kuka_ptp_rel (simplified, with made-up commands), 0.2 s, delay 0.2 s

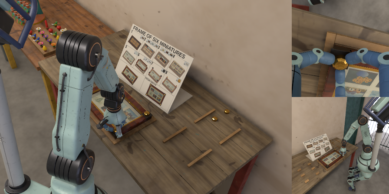R joints -4 7 139 -1 24 -41, 287 21 40, 1 0 -100, 70 72 1, 21, tips 0 -19 132, 16 9 132, -16 9 132. Torso joints 220. Base. Camera -453 -441 1075, 67 29 -69, 41 -91 1

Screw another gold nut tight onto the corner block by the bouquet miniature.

PTP_REL {A1 -0.23, A2 0.09, A3 -0.31, A4 -0.73, A5 0.58, A6 24.56}
GRIP(6.5)
